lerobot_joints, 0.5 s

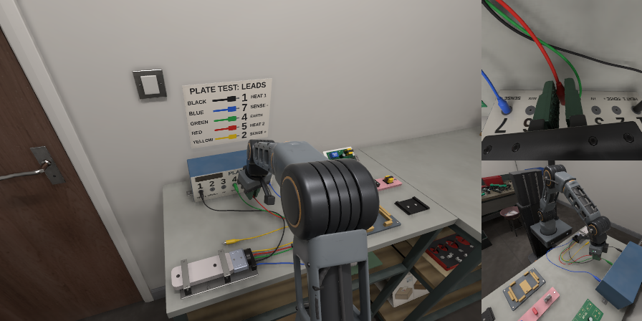R joints 4 21 96 6 51 -26, 561 -20 74, 21 7 -98, -32 95 0, 12. Torso joints 389. Base. Camera 26 146 586, 80 -19 -56, -24 -97 0
{"j1.pos": 4.1, "j2.pos": 21.5, "j3.pos": 96.2, "j4.pos": 6.4, "j5.pos": 50.8, "j6.pos": -26.3, "grip.pos": 12, "t1.pos": 389.3, "forward.pos": 0.0, "left.pos": 0.0, "turn_left.pos": 0.0}

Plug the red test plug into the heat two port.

{"j1.pos": 3.4, "j2.pos": 28.3, "j3.pos": 88.5, "j4.pos": 2.1, "j5.pos": 50.5, "j6.pos": -8.4, "grip.pos": 0, "t1.pos": 389.3, "forward.pos": 0.1, "left.pos": 0.0, "turn_left.pos": 0.0}
